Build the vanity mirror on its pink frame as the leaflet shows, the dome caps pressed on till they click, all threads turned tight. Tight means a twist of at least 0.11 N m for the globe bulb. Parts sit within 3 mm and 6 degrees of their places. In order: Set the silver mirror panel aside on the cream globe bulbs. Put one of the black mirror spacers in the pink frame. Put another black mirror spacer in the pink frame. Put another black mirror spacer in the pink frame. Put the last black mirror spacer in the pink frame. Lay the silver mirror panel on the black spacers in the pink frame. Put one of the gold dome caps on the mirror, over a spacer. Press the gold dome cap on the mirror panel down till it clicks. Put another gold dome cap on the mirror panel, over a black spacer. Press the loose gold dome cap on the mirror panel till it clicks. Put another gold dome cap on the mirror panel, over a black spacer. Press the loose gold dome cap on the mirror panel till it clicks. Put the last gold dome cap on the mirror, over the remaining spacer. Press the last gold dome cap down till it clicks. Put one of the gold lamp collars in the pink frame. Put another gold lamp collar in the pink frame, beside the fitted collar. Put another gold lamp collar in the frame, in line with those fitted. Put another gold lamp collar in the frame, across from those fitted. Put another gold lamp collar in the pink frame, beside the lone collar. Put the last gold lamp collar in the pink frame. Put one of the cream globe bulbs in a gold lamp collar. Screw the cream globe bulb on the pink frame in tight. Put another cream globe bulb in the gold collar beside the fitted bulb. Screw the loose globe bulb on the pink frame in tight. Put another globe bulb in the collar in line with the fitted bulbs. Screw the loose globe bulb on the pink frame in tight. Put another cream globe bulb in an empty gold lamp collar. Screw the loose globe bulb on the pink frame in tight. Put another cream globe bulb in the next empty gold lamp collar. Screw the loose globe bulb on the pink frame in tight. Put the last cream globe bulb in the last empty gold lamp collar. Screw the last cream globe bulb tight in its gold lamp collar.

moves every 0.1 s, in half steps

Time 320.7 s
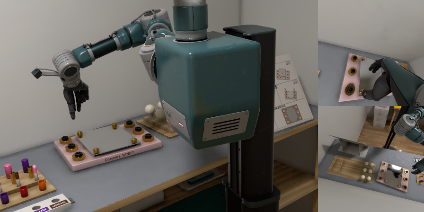C519 R423617597500600500495500600060t515509625i524584626m506584625r490540566l479539560e500547598

R500554498e498550500
R502558498e496550500
R502556498e496548500
R502546498e498548500
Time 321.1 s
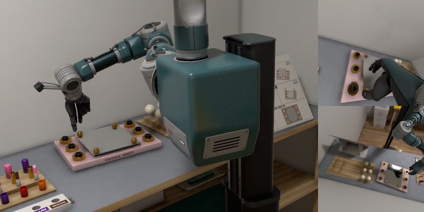C519 R423627597500600500495500600060t515509625i524584626m506584625r490540566l479539560e500557598

R502540498e500546500
R500540498e500544500
R502544498e498546500
R500542498e498542500
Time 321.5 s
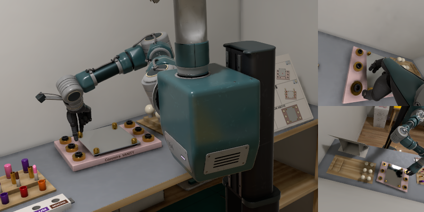C519 R423638597500600500495500600060t515509625i524584626m506584625r490540566l479539560e500566598

R500538498e500542500
R502532498e502544500
R502520498e504536500
hold
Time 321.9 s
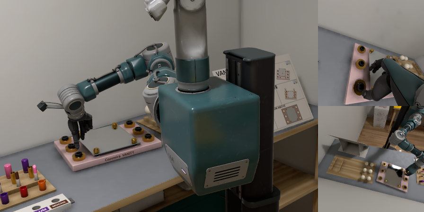C519 R423644598500600500495500600060t515509625i524584626m506584625r490540566l479539560e501574598

hold
hold
hold
hold
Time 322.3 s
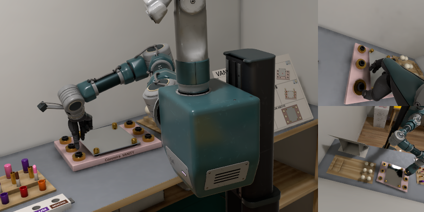C519 R423645597500600500495500600060t515509625i524584626m506584625r490540566l479539560e501575598

R508488503500506500500
R517476510500512500500
R534470521498524500500
R551472533496534502500
